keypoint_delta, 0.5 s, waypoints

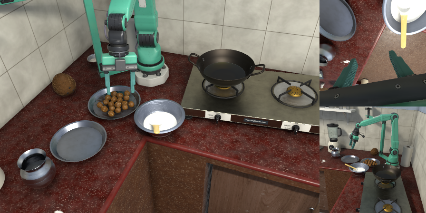R -163 610 801, -5 95 -30, 97 12 20, 69. Camera 867, -3 65 76, 100 5 0

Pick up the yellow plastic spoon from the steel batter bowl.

R585600498530488465505472443
